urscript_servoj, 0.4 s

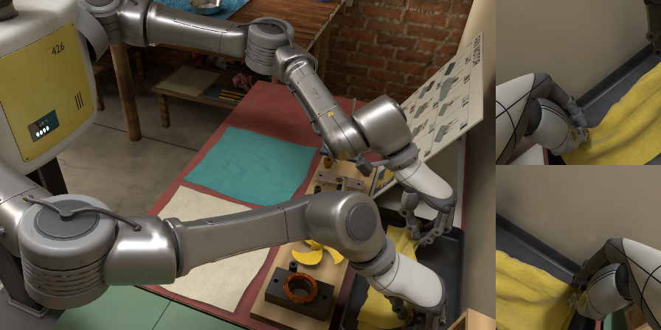R joints 81 35 -81 69 54 -52 67, 870 -101 58, 8 7 -99, 100 0 8, 0, tips 18 44 133, 24 60 135, 6 62 136, -11 55 131. L joints 79 33 -76 67 56 -51 56, 870 82 58, 7 -8 -99, -99 13 -8, 0, tips 18 -46 133, 24 -61 135, 7 -59 135, -11 -54 132. Torso joints 561. Base. Camera 786 -561 677, -30 72 -63, 92 39 1
servoj([1.4130, 0.6043, -1.4212, 1.2030, 0.9489, -0.9156, 1.1636]) # right
rq_move(254) # right
set_thumb([0.018, 0.044, 0.133]) # right
set_index([0.024, 0.060, 0.135]) # right
set_middle([0.006, 0.062, 0.136]) # right
set_ring([-0.011, 0.055, 0.131]) # right
servoj([1.3755, 0.5725, -1.3225, 1.1731, 0.9762, -0.8947, 0.9710]) # left
rq_move(255) # left
set_thumb([0.018, -0.046, 0.133]) # left
set_index([0.024, -0.061, 0.135]) # left
set_middle([0.007, -0.059, 0.135]) # left
set_ring([-0.011, -0.054, 0.132]) # left
set_torso([0.561])
set_base([0.000, 0.000, 0.0000])

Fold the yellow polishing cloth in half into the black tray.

servoj([1.4023, 0.5613, -1.4247, 1.1150, 0.9580, -0.8777, 1.1259]) # right
rq_move(255) # right
set_thumb([0.019, 0.061, 0.126]) # right
set_index([0.022, 0.048, 0.131]) # right
set_middle([0.006, 0.055, 0.132]) # right
servoj([1.3722, 0.5275, -1.3250, 1.0709, 1.0186, -0.8463, 0.8846]) # left
set_thumb([0.019, -0.062, 0.126]) # left
set_index([0.022, -0.049, 0.131]) # left
set_middle([0.006, -0.053, 0.132]) # left
